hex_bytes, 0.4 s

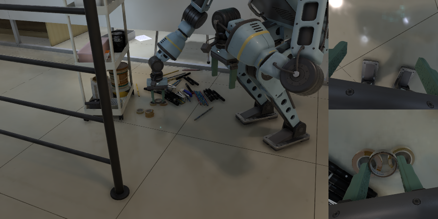R -68 780 1490, 1 100 0, -100 1 -4, 44. L 190 449 996, 0 100 0, -35 0 93, 110. Camera 812, -2 49 87, 100 4 0

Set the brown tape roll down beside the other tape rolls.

81080B8018008008009FA8007FF800800800800000
